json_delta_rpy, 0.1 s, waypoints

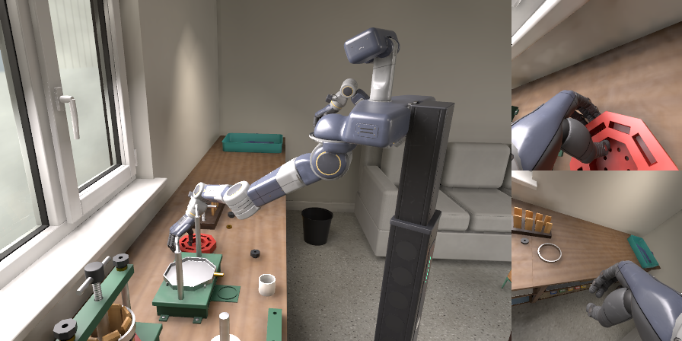R 396 -378 404, 0 0 -100, 99 -17 0, 16, tips 15 31 124, 23 63 126, 6 62 126, -10 40 66, -22 39 59. L 650 267 22, -4 -8 -100, -47 -88 9, 36, tips 15 -19 124, 21 -70 125, 4 -70 125, -13 -69 122, -27 -69 109. Base. Camera -290 1072 735, 56 -77 -31, -81 -59 1

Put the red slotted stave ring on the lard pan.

{"right": {"position": {"x": -0.2, "y": -0.3, "z": 0.0}, "thumb": {"thumb_x": 0.1, "thumb_y": 0.3, "thumb_z": 0.0}, "index": {"index_x": 0.5, "index_y": -0.6, "index_z": -0.5}, "middle": {"middle_x": 0.1, "middle_y": 0.6, "middle_z": 0.1}, "ring": {"ring_x": 0.0, "ring_y": 0.0, "ring_z": 0.2}, "little": {"little_x": 0.7, "little_y": -0.3, "little_z": 0.3}}, "left": {"position": {"x": -0.7, "y": -0.8, "z": 0.4}, "rotation": {"roll": -0.2, "pitch": 0.2, "yaw": 0.4}, "grip": 0.21, "thumb": {"thumb_x": 1.5, "thumb_y": -24.4, "thumb_z": -5.8}, "index": {"index_x": 0.0, "index_y": 9.9, "index_z": -2.6}, "middle": {"middle_x": 0.0, "middle_y": 4.4, "middle_z": -1.6}, "ring": {"ring_x": 0.1, "ring_y": 3.0, "ring_z": -0.7}, "little": {"little_x": 0.1, "little_y": 0.3, "little_z": 0.0}}, "base": {"forward": -0.1, "left": 0.0, "turn_left": 0.0}}
